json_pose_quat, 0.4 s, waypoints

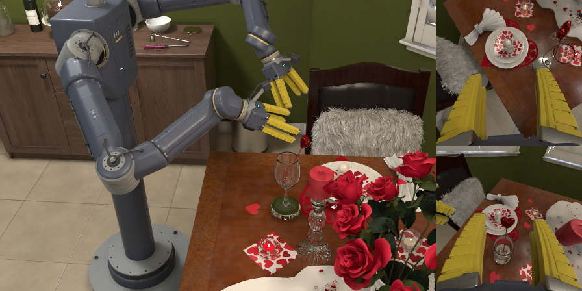R 717 -270 347, 84 30 -46, 35 -94 2, 86. L 716 -72 318, 52 -22 -82, -39 -92 0, 96. Camera 779 -1506 1167, -19 79 -58, 98 20 -5
{"right": {"position": [0.717, -0.270, 0.347], "rotation": [0.084, -0.839, -0.158, -0.514], "gripper": 0.086}, "left": {"position": [0.716, -0.072, 0.318], "rotation": [0.059, 0.935, -0.192, 0.292], "gripper": 0.096}}

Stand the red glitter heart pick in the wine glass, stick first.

{"right": {"position": [0.685, -0.281, 0.388], "rotation": [0.085, -0.839, -0.159, -0.513]}, "left": {"rotation": [0.060, 0.936, -0.192, 0.288]}}
